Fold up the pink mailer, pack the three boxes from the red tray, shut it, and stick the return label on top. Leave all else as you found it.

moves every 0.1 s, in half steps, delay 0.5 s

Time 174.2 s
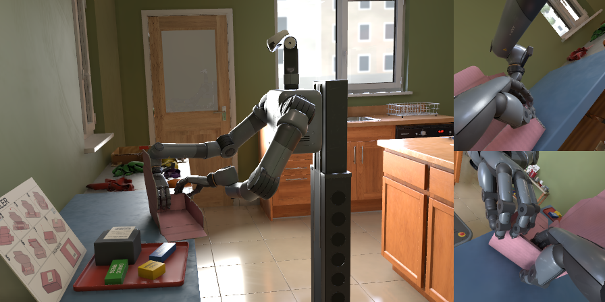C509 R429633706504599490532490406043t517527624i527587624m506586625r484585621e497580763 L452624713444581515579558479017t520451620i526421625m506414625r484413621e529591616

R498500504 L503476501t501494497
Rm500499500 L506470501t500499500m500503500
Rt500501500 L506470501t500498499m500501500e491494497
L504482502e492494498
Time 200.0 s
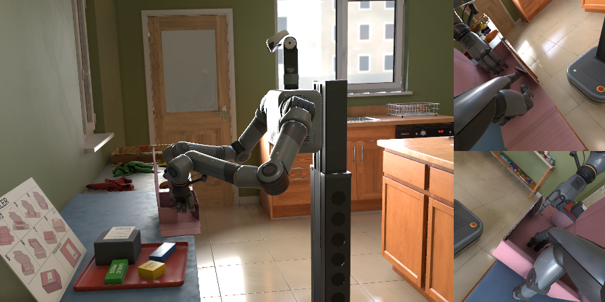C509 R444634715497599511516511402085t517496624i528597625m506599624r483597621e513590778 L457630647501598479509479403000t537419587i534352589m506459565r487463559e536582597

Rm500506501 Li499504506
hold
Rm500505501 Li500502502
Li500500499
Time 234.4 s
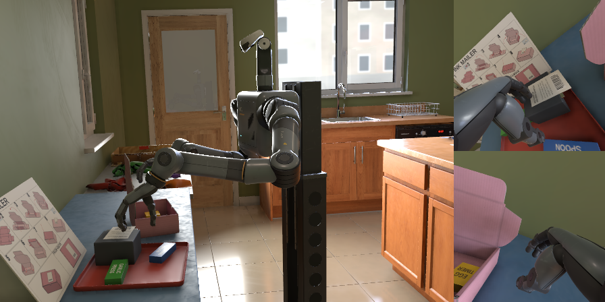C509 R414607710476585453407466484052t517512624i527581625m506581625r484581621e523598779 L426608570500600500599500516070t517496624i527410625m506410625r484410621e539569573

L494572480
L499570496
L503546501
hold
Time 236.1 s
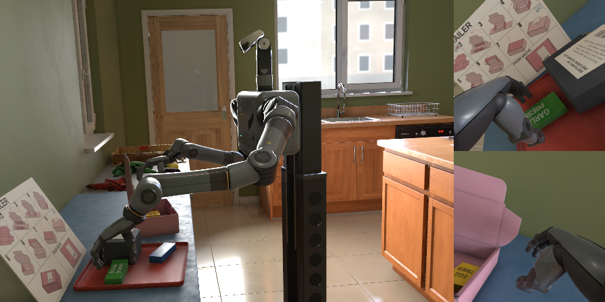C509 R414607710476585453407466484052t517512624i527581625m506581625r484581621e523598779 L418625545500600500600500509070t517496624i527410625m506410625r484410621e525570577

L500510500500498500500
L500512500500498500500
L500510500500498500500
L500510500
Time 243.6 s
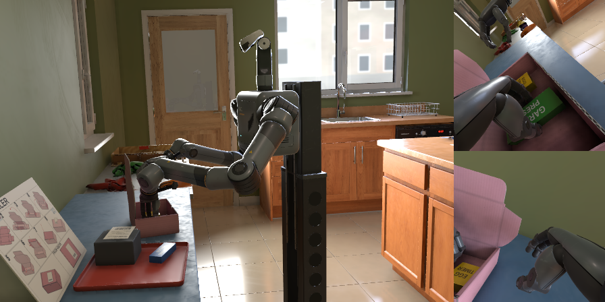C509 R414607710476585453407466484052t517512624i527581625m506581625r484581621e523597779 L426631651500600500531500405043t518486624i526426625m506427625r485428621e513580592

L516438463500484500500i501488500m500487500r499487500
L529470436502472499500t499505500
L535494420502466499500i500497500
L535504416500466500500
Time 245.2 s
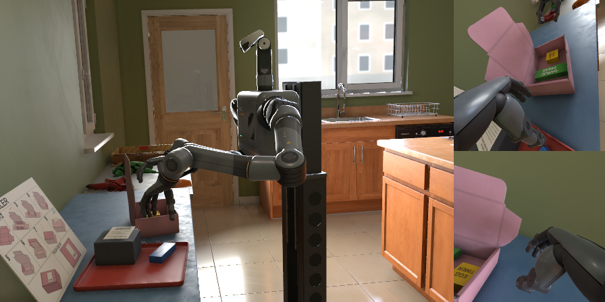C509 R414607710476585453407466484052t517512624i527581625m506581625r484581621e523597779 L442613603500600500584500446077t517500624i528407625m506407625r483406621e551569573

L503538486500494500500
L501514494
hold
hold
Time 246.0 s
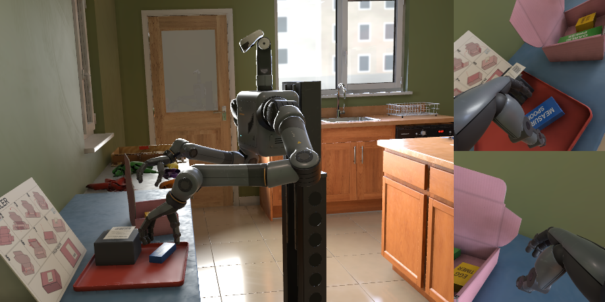C509 R414607710476585453407466484052t517512624i527581625m506581625r484581621e523597779 L446624581500600500596500472077t517500624i528407625m506407625r483406621e558570574

L500522500t500492500i499511500m500512500r501512500
Lt500492500i499511500m500512500r501512500
Lt500492500i499512500m500511500r501510500
L500500500t500491500i499506500m500506500r500505500
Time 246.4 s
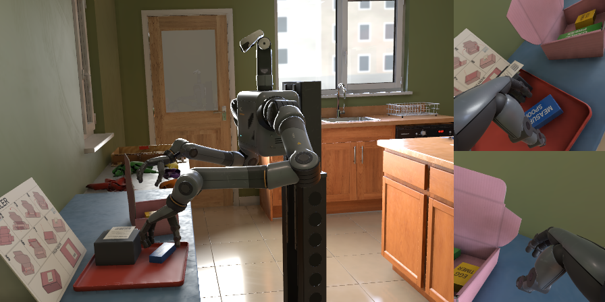C509 R414607710476585453407466484052t517512624i527581625m506581625r484581621e523597779 L446628581500600500596500472069t517497624i527411625m506412625r484412621e557572575

Lt500495500i500505500m500502500r500503500
Lt501494499i500504499m500502499r500505500
Lt501487497i499508498m500504498r500504499
Lt501481496i499510497m500506498
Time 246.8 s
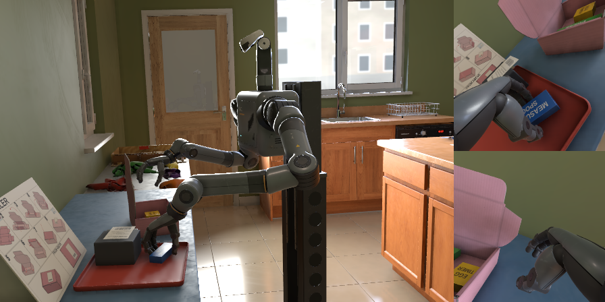C509 R414607710476585453407466484052t517512624i527581625m506581625r484581621e523597779 L446632581500600500596500472044t517487624i526426625m506427625r485428621e557573576

L500492500m500505498
L499454503t501479496i499512497m500507498
L499416513500504500500r500502500
L495414542500516500500
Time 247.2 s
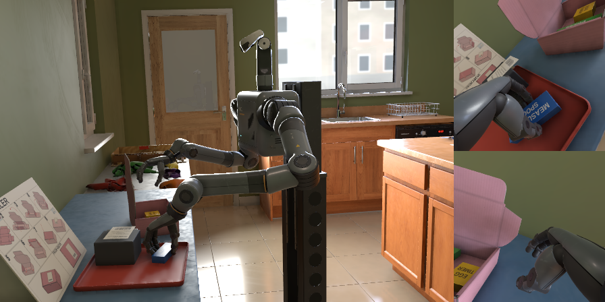C509 R414607710476585453407466484052t517512624i527581625m506581625r484581621e523597779 L446632581500600500596500472038t517485624i526430625m506431625r486433621e557573576

L490436574500528500500t501480496
L485460595500536500500
L482474602502538499500
L481480603502538499500
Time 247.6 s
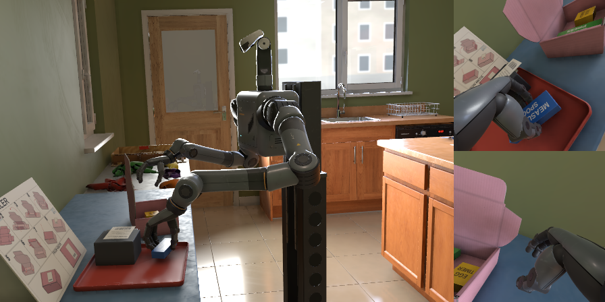C509 R414607710476585453407466484052t517512624i527581625m506581625r484581621e523597779 L445623582500600500596500471036t517484624i526431625m506431624r486432621e558570574

L478478602500538500500
L477480601500540500500
L474482600502540499500
L471484600503538501500
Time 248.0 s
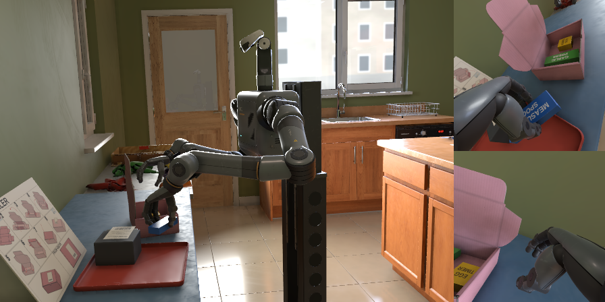C509 R414607710476585453407466484052t517512624i527581625m506581625r484581621e523597779 L443613601500600500586500449036t516484623i526431625m506431625r486432621e551568573

L468486599501538502500
L466488596500538500500
L462492589500538500500
L461514575501532502500
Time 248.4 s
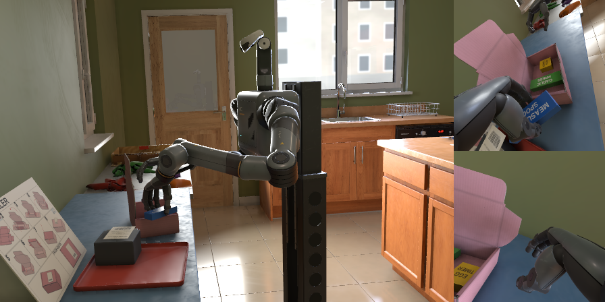C509 R414607710476585453407466484052t517512624i527581625m506581625r484581621e523597779 L438609623500600500567500426036t516484623i526431625m506431625r486432621e536571575

L467542559501526502500r500503499
L481568532500516500500
L494580509
L502566499
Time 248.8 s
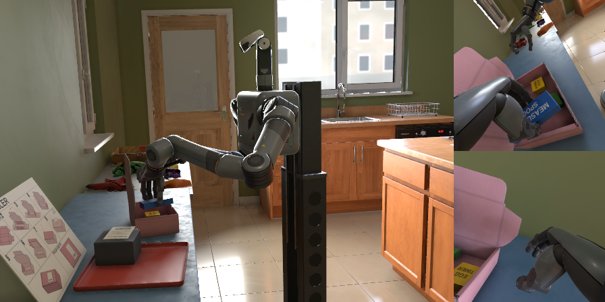C509 R414607710476585453407466484052t517512624i527581625m506581625r484581621e523597779 L430607643500600499543499410036t516484623i526431625m506431625r486432621e518572583

L503542498
L500518500
L500506500
hold
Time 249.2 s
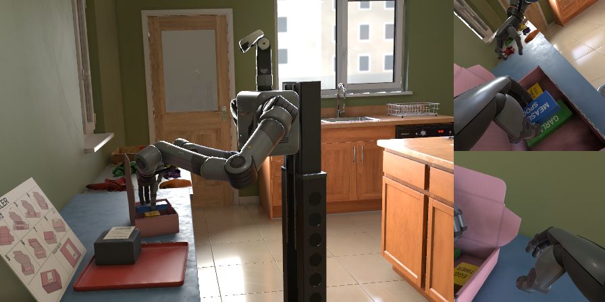C509 R414607710476585453407466484052t517512624i527581625m506581625r484581621e523597779 L425620652500600499531499405036t516484623i526431625m506431625r486432621e510576590

hold
L500498500
hold
R489504498498500497500t500506500i499494500m500494500r501494500 Lt501490499i500506499m500503499r500501500
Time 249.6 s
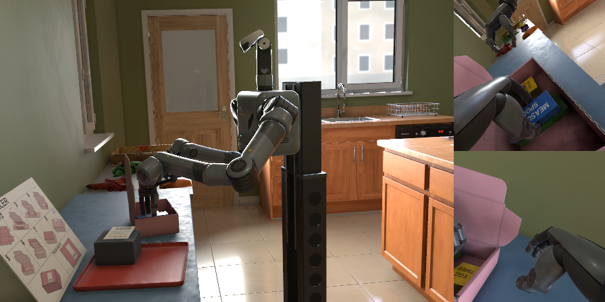C509 R414607710476585453407466484052t517512624i527581625m506581625r484581621e523597779 L426626651500600500531500405036t516484623i526431625m506431625r486432621e511578591

R466510492493498493500t500511500i499489500m500489500r501489500 L500496500t500499500i500501500m500501500r500501500
R450512488488496489500t500512500i499488500m500488500r501488500 L500496500t500501500i500499500m500499500r500499500
R448512487487496487500t500509500i499494500m500494500r500495500 L500496500t500501500i500498500m500498500r500498500
R455502487487496487500t500503500i500496500m500496500r500496500 L500474500t500501500i500498500m500497500r500497500
R468490488488496486500t500501499 L500436500t500502500i500497500m500497500r500497500
R478480489488496486500t501507498i500494499m500496499 L501410504502494503500t500507500i501490500m500489500r499488500
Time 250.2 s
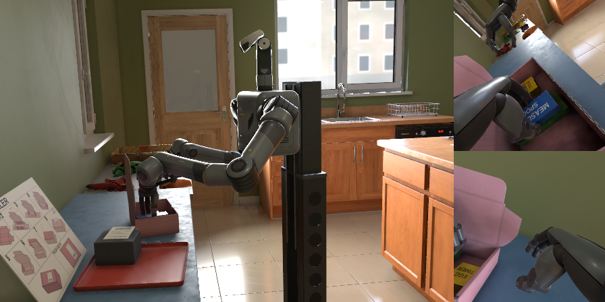C509 R412607709478585452407467485045t517515624i526577625m506577625r485578621e519598779 L426625651500600500531500405037t517485624i526431625m506431625r486432621e511577591

R483476490487498485500t500501500i500499500m500499500 L504404509506486505500t500505500i501489500m500489500r499488500
R486468490487498485500i500501500m500501500 L505412514507478507500t500501500
R490456492490496485500 L504426519510472510500
R491452494490496485500m500501500 L503436522511468512500
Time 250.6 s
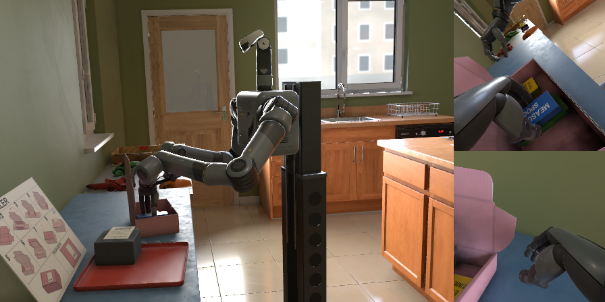C509 R402609706488581443405475484026t517525624i525568625m506568625r485569621e507597779 L425621651500600499531499405042t516487624i526428625m506429625r485430621e511576590

R489454491489496483500 L500440524511466512500
R483458485489496483500 L496442522511468512500
R475464481489494483500 L493444522511468512500t500499500
R474470476491494487500 L490446521509468513500
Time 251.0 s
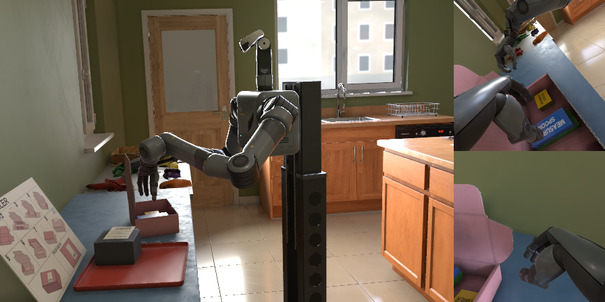C509 R399603704499577436403484484023t517527623i525566625m506567625r486568621e499595779 L426601654495600503543505410057t516491624i527417625m506418625r484418621e513574586

R481478476490496490500 L487450521509468513500
R492486474493498493500 L484452518511468512500
R501494473497498495500 L481454515511466512500
R507500471498498497500 L477456513508466512500
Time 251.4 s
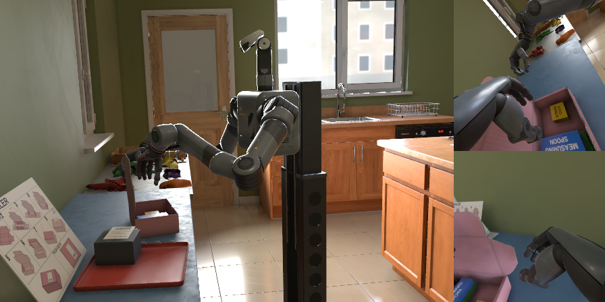C509 R396593701510571430402495481024t517526624i525567625m506567625r486568621e489592778 L425588659484598509562517424057t516490624i527417625m506417625r484417621e516576587

R507506471 L473460511508468512500
R507510471 L468464510509468513500
R508512473 L464468508509466513500
R510512472 L458476507508466512500
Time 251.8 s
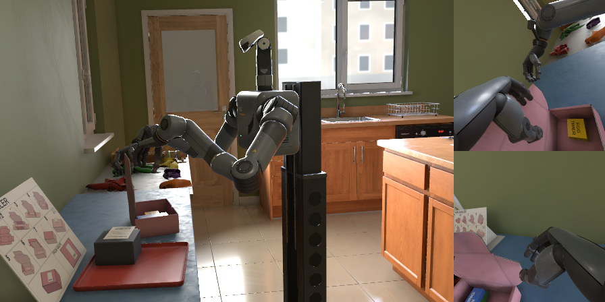C509 R393589695517565426402501478024t517526624i525567625m506567625r486568621e483591774 L422577663473596511577529443056t517490624i527417625m506417625r484417621e513579591

R508512473 L452490504508466509500
R508514473 L455510502504472499500
R506514474 L470534501501482484500
R507510478 L484538501499490481500
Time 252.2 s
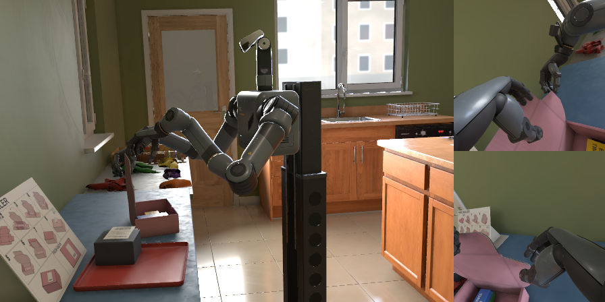C509 R395591688519565426403502477024t517526624i525567625m506567625r486568621e483592772 L414568665460591509586540469056t517490624i527417625m506417625r484417621e508582599

L494520499
hold
hold
R500500500
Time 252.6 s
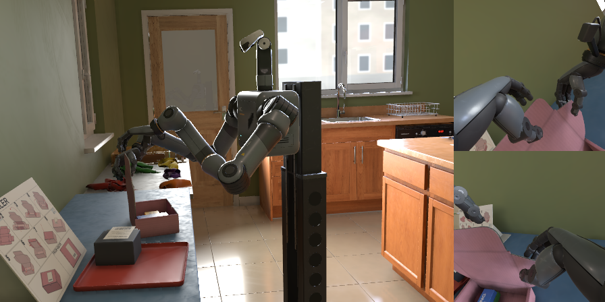C509 R396593683519564426403502477024t517526624i525567625m506567625r486568621e483594769 L406568666459591505590541488056t517490624i527417625m506417625r484417621e502582607

Rt500505500i500495500m500495500r500495500
hold
Rt500505500i499495500m500495500r500494500
Rt500505500i499494500m500495500r501494500
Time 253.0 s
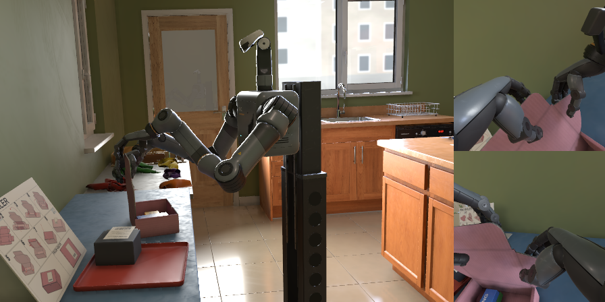C509 R397594681519564426403502477024t517526624i525567625m506567625r486568621e483594768 L405572666465594503593535491056t517490624i527417625m506417625r484417621e501582608

Rt500504500i499494500m500495500r500494500
Rt500504500i499494500m500495500r501494500
Rt500505500i499494500m500495500r501494500
Rt500505500i499494500m500495500r501494499
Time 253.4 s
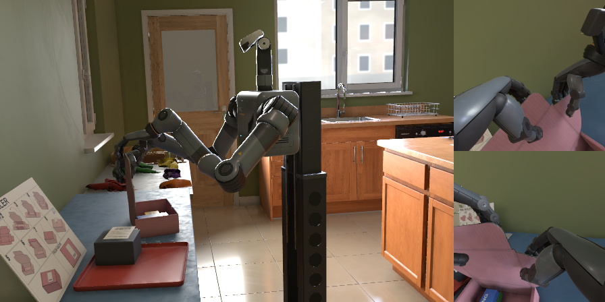C509 R397594681519564426403502477015t517531624i525562625m506562625r486563621e483594768 L405572666465593503593536490056t517490624i527417625m506417625r484417621e502582608

Rt500505500m500495500r500500499
Rt501514495i499492496m500497498r500497499
Rt504528487i499484492m500494496r500495498
Rt506537479i498478488m500490494r500494497
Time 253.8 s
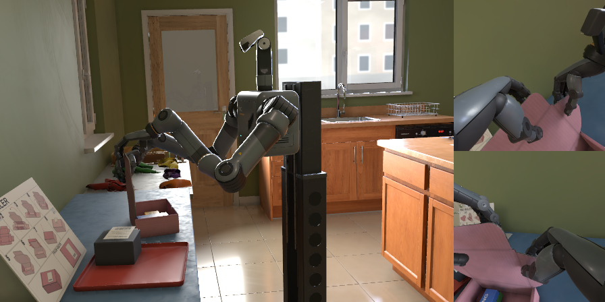C509 R397594681518564426403502477005t517535624i524556625m506557625r487556622e483594768 L405572666465593503593536490056t517490624i527417625m506417625r484417621e502582608

R500504500m500490494r501494497 L509500503501498502500
R501510502t506536480i498477488m500488494 L527504508502496506500e515512494
R501514502r500495498 L541508513500494510500
R501514502 L546510517501494512500i500501500
